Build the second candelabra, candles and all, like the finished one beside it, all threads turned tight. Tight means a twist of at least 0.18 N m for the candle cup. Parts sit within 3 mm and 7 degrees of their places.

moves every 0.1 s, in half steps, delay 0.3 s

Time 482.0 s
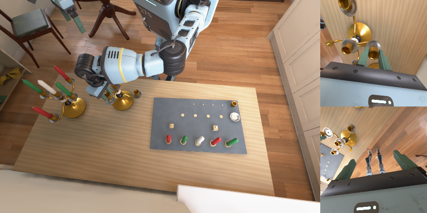C566 R402615398500600499428500570110e380592464 L433665331501600501462501408028e509607340

L500514500
L500512500
L500512500
hold
L498502501
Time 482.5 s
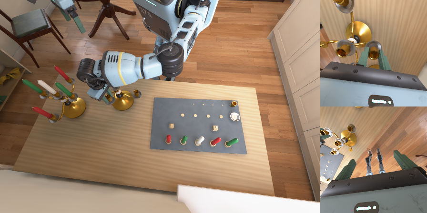C566 R402615397500600499428500570110e380592464 L432670331500600500462501408028e508609340

hold
hold
L498502501500544500500
L498502501500590500500e502500499
L498502501500606500500
L498502501500608500500
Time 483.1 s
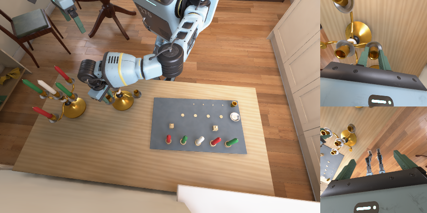C566 R402615398500600499428500570110e380592464 L432670331501600500458501409028e508610340

L498502501501608497500e496502501
L498502501501608497500
L498502501499608498500
L498502501499608498500e498500501
L498502501501608497500
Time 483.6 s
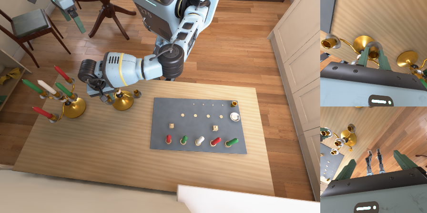C566 R402615397500600499428500570110e380593464 L432670331500600500401500484028e508610340

L498502501501608497500
L498502501499606498500e494500500
L498502501499606498500
L498502501499608496500
L498502501499608496500
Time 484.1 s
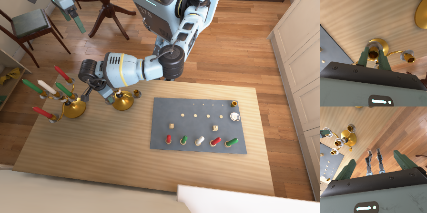C566 R402615398500600499428500570110e380592464 L432671331499600500433499574028e508611340

L498502501499608498500e496498501
L498502501499608498500
L498502501499608498500
L498502501499608498500e498500501
L498502501499608498500
